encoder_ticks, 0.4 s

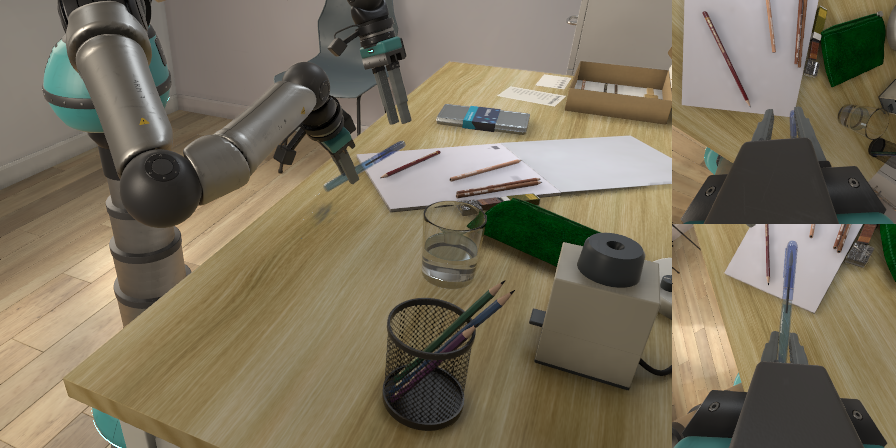R joints 10 59 -17 130 64 -70 26, 374 -168 83, 41 41 -82, 36 -89 -27, 15. L joints 103 9 -109 79 99 -56 85, 491 -98 152, 23 -28 -93, 23 -91 34, 30. Torso joints 273. Camera 114 -1044 504, 23 84 -50, 97 -26 1
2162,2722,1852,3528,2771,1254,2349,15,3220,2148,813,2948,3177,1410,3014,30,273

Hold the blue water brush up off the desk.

2362,2585,1744,3449,2739,1073,2394,0,3210,2148,799,2958,3146,1436,3028,30,273
